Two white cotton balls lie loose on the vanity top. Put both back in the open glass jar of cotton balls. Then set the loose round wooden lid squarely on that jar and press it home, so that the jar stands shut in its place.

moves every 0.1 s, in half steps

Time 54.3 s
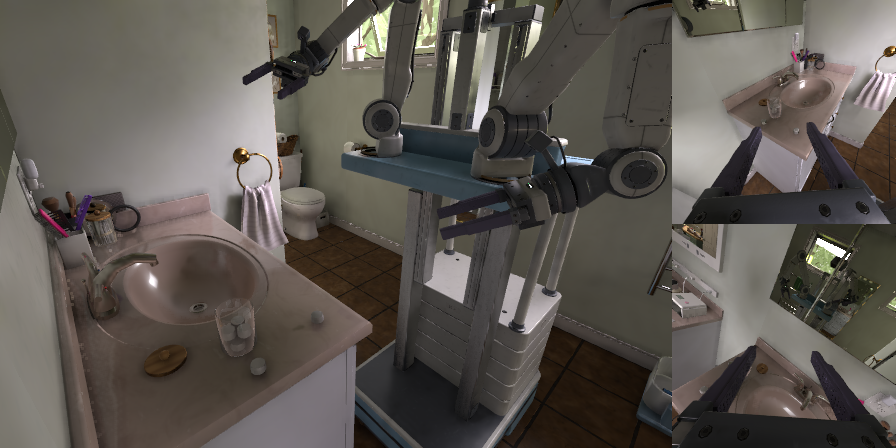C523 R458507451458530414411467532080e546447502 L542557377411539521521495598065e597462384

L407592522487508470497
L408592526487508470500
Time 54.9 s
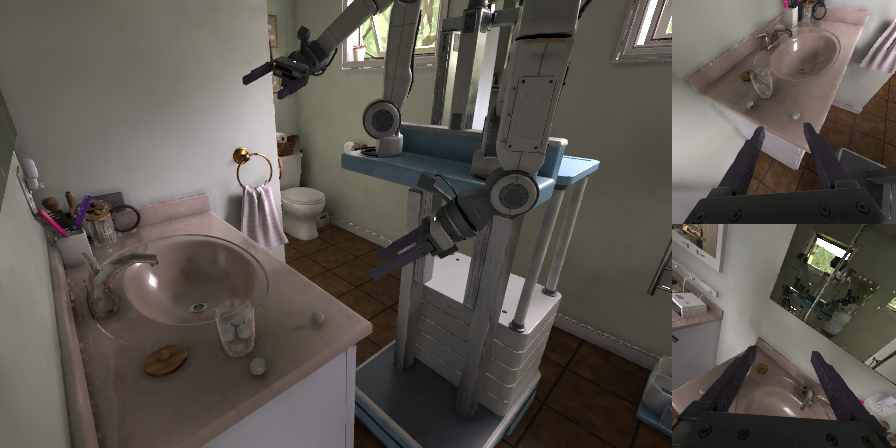C523 R458507451458530414411467532080e546447502 L516584385429566523530499595056e569468381

L415590541486510467496
L417590547486510467500
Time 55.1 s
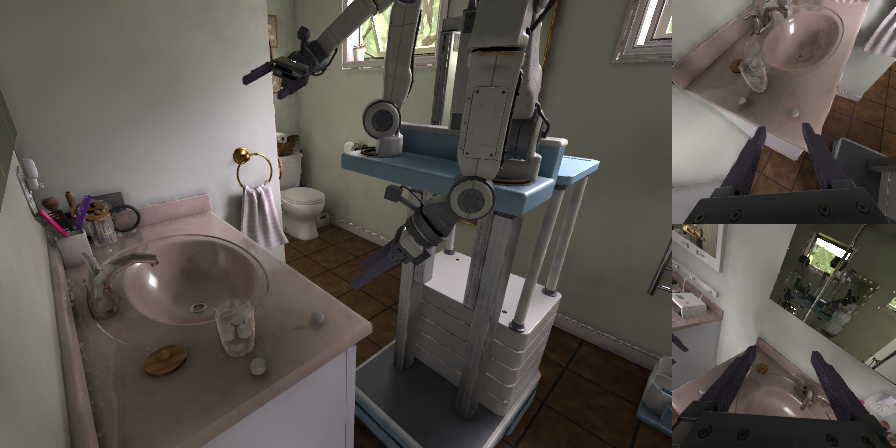C523 R458507451458530414411467532080e546447502 L508592389437574522533500594052e559471383

L421588548485510465497
L427586550485510465500
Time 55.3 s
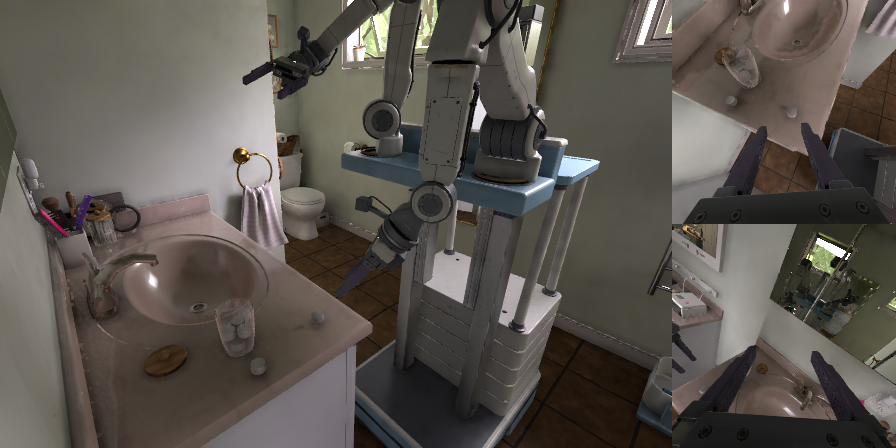C523 R458507451458530414411467532080e546447502 L503598392443580521535500594049e548475388

L434580553485510465500
L447566547487508472500
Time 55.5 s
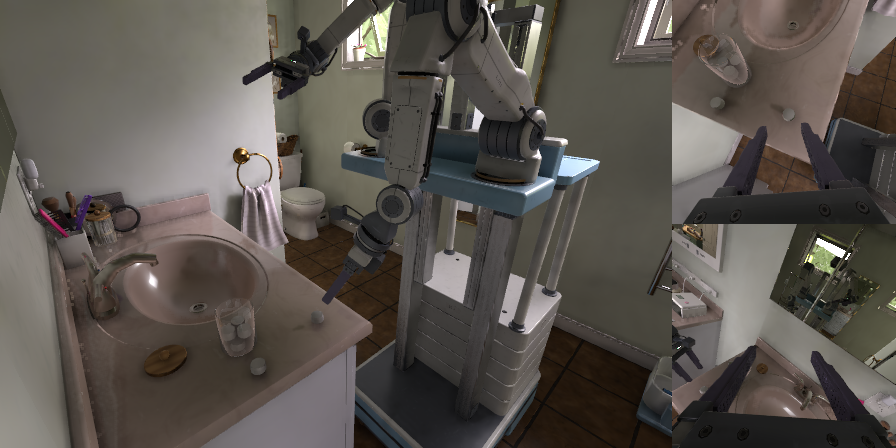C523 R458507451458530414411467532080e546447502 L496607398456588519539500592049e540479393

L461548537489506477500
L477530522492504487500
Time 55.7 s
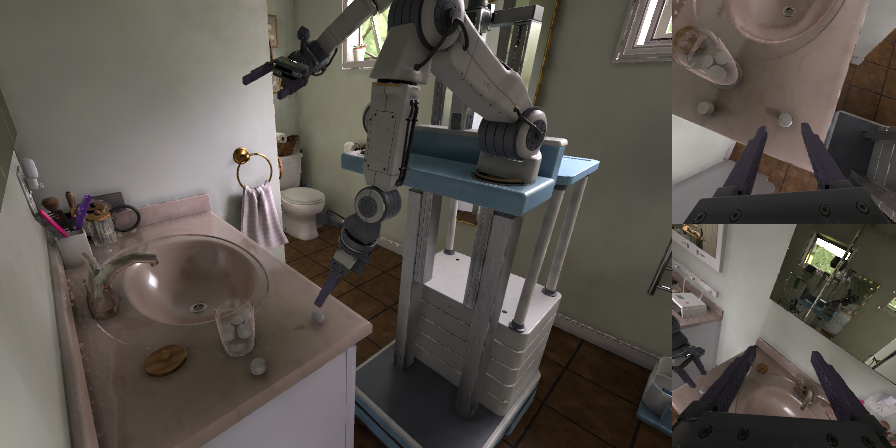C523 R458507451458530414411467532080e546447502 L493610400460590517540500592049e534482398

L488514509496502492500
hold
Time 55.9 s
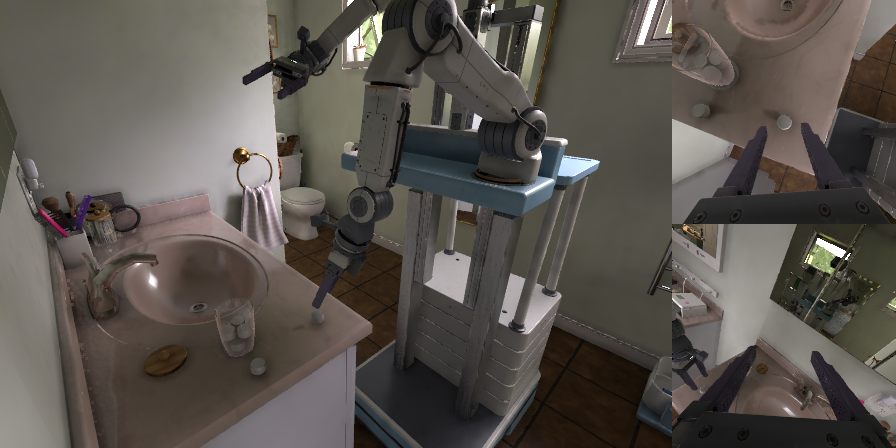C523 R458507451458530414411467532080e546447502 L491612402464592516541500591049e532483400

hold
hold
L500502500
